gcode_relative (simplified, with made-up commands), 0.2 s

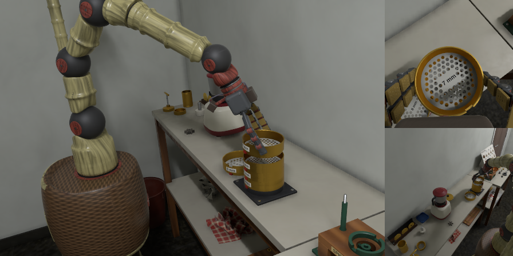R 576 -364 155, 41 -15 -90, -37 -93 -2, 119. Base. Camera 262 -1224 574, 12 92 -36, 98 -17 -10

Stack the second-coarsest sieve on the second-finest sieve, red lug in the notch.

G91 G1 X0.9 Y-0.1 Z-3.0 A0.0 B0.0 C0.0 S104.6
